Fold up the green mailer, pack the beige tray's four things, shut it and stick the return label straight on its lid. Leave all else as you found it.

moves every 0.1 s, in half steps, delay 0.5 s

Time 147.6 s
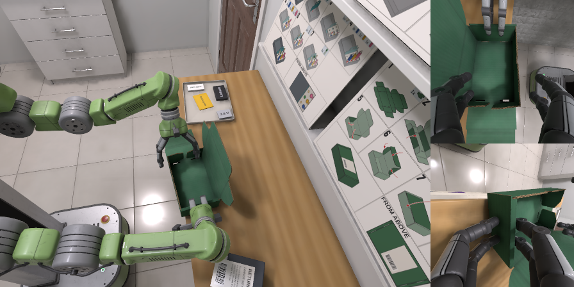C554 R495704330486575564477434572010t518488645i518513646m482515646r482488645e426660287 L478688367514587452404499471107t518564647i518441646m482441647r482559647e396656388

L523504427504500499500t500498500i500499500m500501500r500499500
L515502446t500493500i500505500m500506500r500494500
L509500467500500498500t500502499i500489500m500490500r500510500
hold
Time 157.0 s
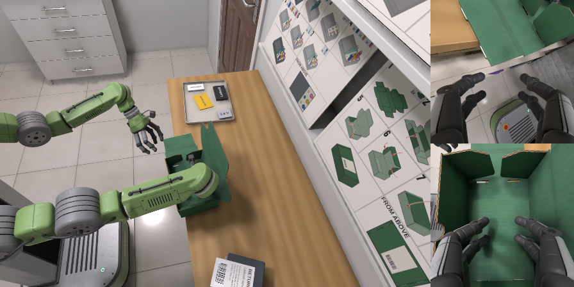C554 R489710356487590541595500530044t518470647i518530647m482529646r482469646e425650305 L445720406548578460479466408060t518538646i518462646m482462647r482538646e352672387

hold
L502500498
Rm500503501
Rr500503501
L508498491
Rm500504501r500504501 L517498477
L523498468
Rr500504502 L520498469
L514488480500504498500
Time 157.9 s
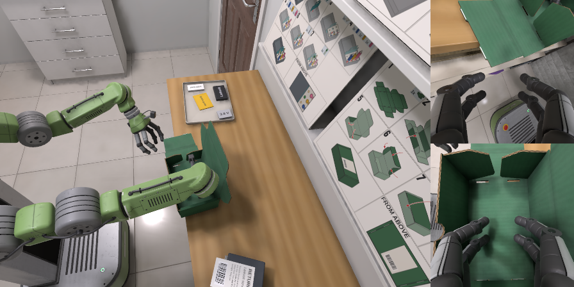C554 R489709356487590541595500530044t518470647i518530647m482529647r482469646e425650305 L445720406548578460479466408060t518538646i518462646m482462647r482538646e352673387

L503470495501508494500
Rm500504501 L497458504505516487500
Rr500504501 L493456505511530478500
L499454504514544470500
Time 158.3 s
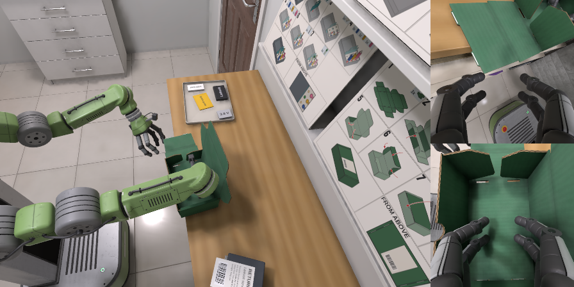C554 R489709356487590541595500530044t518470647i518530647m482529646r482469646e425650305 L448719402548578461479466408060t518538646i518462646m482462647r482538646e352673386

L514454503517550465500
L527456499522552464500
L534460493526552464500
L541462488529550469500
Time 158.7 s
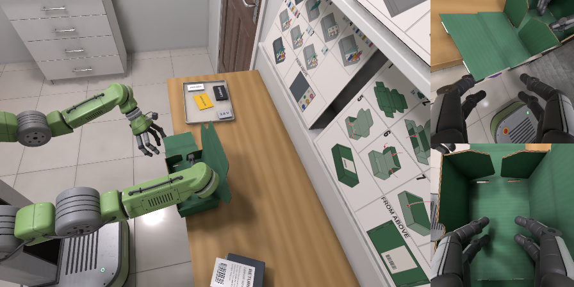C554 R489709356487590541595500530044t518470647i518530647m482530647r482470647e425650305 L449714400550576459472469409060t518538646i518462646m482462647r482538646e352672386

L544462486532548474500i500501501
L541464480533548476500
L533468470535546477500
L527474467535546477500
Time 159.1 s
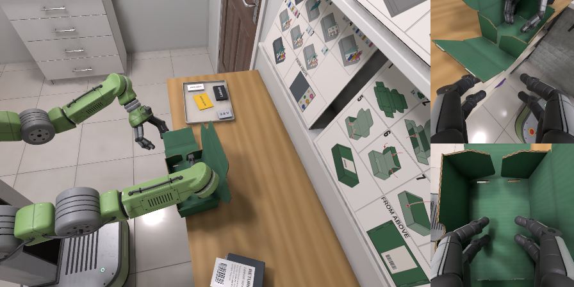C554 R489709356487590541595500530044t518470647i518530647m482530647r482470647e425650305 L451704400552570451437492423060t518538646i518462646m482462647r482538646e356671389

L524482470536548475500i500499500
Rm500504502 L526490473533552470500
L526498473526554464500
L528502473520556461500
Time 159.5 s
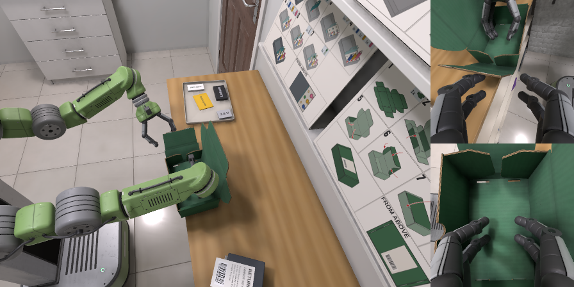C554 R489709356487590541595500530044t518470647i518530647m482530647r482470647e425650305 L459696398549570448417520449060t518538646i518462647m482462647r482538646e365670393

Rm500505501 L528506475518556461500i500499499
L529510477520554459500
L530512473520556459500
L531518469520556459500
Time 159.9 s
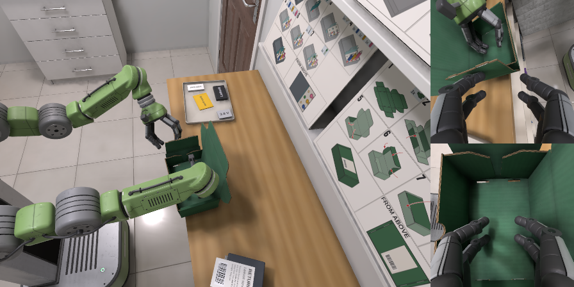C554 R489709356487590541595500530044t518470647i518530647m482530647r482470647e425650305 L465691391544575450412548495060t518538646i518462647m482462647r482538646e371669393

L533526466520556459500
Rr500504500 L526530471519544469500
Rm500506501 L514530480517520487500i500499501
L504524491514504501500
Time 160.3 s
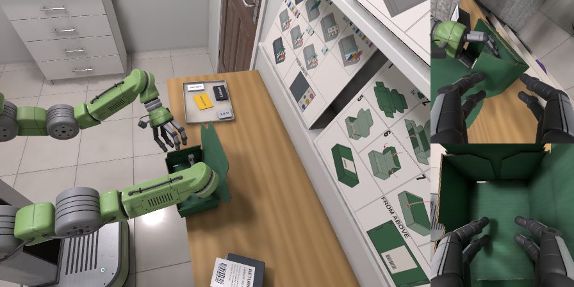C554 R489709356487590541595500530044t518470647i518530647m482529647r482469647e425650305 L471692385543570443437569536060t518538646i518462646m482462647r482538646e376671394

hold
Rr500505501
Li500502500
Lt500499500
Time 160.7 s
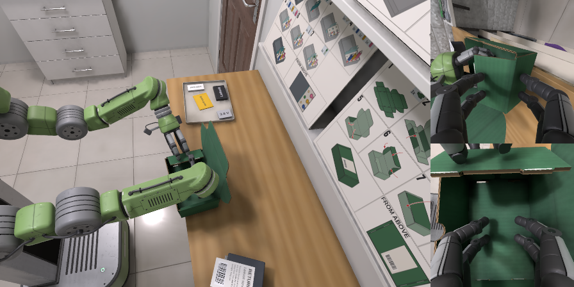C554 R489709356487590541595500530044t518470647i518530647m482529647r482469647e425650305 L477697379538567437478573564061t518538646i518462646m482462647r482538646e383673395

L500506498498498500500t500500501i500501500m500506500r500494500
L498508502496498499500i500499500m500511500r500489500
Rm500506502 L495508503496498499500i500501500m500512500r500488500
L497506505494498499500t500494499i500510499m500506499r500494499
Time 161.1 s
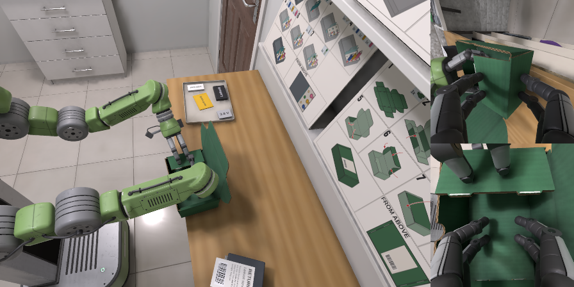C554 R489709356487590541595500530044t518470647i518530647m482530646r482470646e424650305 L478699378537571440479569569063t518539646i518460647m482462647r482538646e383673394

L499502506500498502500t500493499i500511499m500505498r500495499
L500500502511498504500
L500498498519498506500
L501502496523500509500
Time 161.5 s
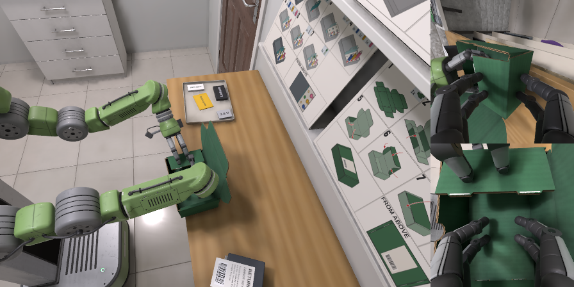C554 R489709356487590541595500530044t518470647i518530647m482530646r482470646e425650305 L477700378538569439480571568065t518539647i518459647m482468647r482532647e383673394

L503504495527500509500
L504508493534500511500
L504512491536500511500
L503510495523500509500
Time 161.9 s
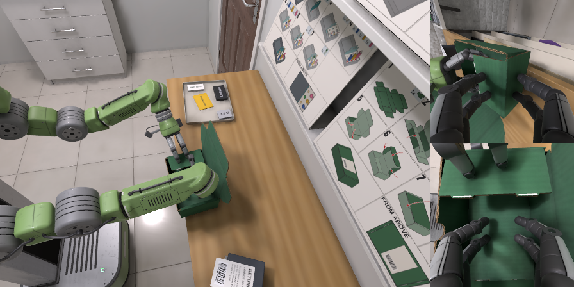C554 R489709356487590541595500530044t518470647i518530647m482530647r482470646e425650305 L477700379538572442478568570052t518533646i518465646m482473645r482527646e382673394

Li500502500
Rm500507502
R502502500500500500500
Rr500505501
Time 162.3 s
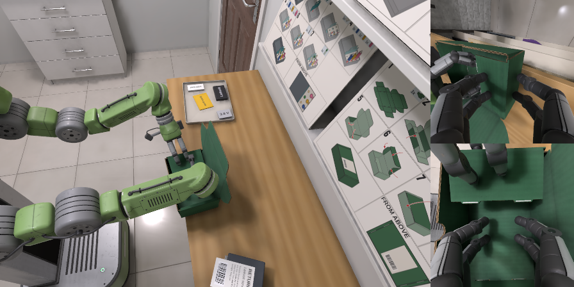C554 R489709356487590541595500530044t518470647i518530647m482530647r482470646e425650305 L477701379533583456474553581049t518532646i518467646m482473645r482527646e385671391

Rm500506501r500503500
Rm500505501r500498500
Rr500497499
R494506499m500504500 L498500500502500500500
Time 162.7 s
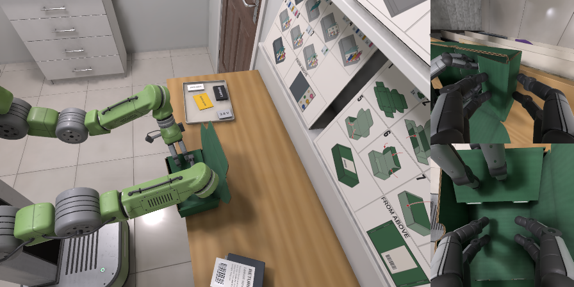C554 R489709355487590541595500530044t518470647i518530647m482530647r482470647e425650305 L477702379530589464473544586049t518532646i518468646m482473645r482527646e387670389

R492516498502498502500m500503500 L498504498510500502500
R490526498 L498510498515500505500
R490526498502498502500m500502501 L498518498513500505500
Rm500501501r500498501 L500526498
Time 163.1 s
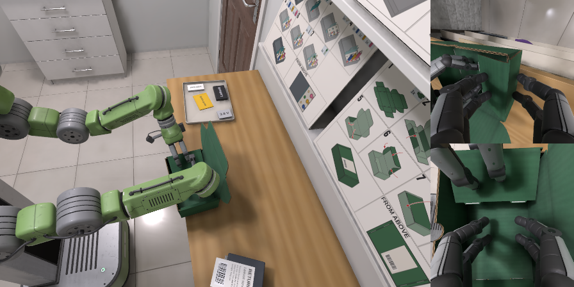C554 R490709356488590541596500530044t518470647i518530647m482532647r482473647e424650305 L478702378530589464473544586049t518532646i518468646m482473645r482527646e386670389

Rm500499501 L500530500496500497500t500494499i500508499m500507499r500494499
Rr500497502 L500530502491500496500
Rm500498501 L499520504492500498500t500494499i500507499r500494499
Rm500498501r500497503 Lt500496500i500505500m500506500r500495499
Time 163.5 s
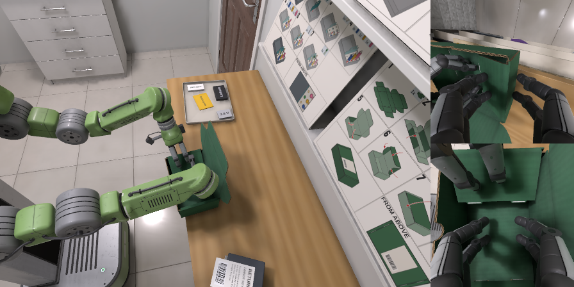C554 R490710356488590542595499530044t518470647i518530647m482533646r482471646e424650305 L477702378528591470472538588049t518532646i518468646m482473645r482527646e387669388

Rm500497501 Lt500495499i500507499m500509499r500493499
Lt500494499i500508499m500510498r500491498
Rm500496501r500496503 Lt500493499i500509499m500511498r500489498
Lt500492498i500507498m500510497r500489497
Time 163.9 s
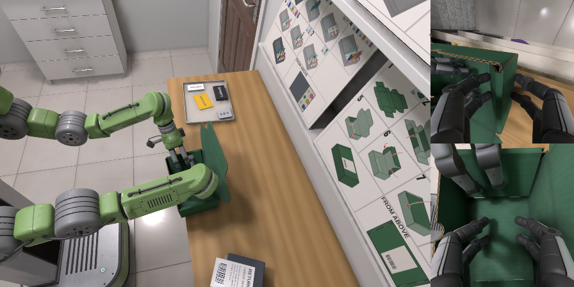C554 R490710356488590542595498530044t518470647i518530647m482533646r482471645e424650305 L477708378529590468472540587038t518527645i518473645m482476645r482523645e386672388

Rm500495501 Lt500492498i500506498m500510497r500488496
Li500505498m500509497
Rr500496503 L503498495504500501500t500492498m500510497r500487496
Rm500495500 L504496493531500510500t500491497i500506498m500511496r500486495
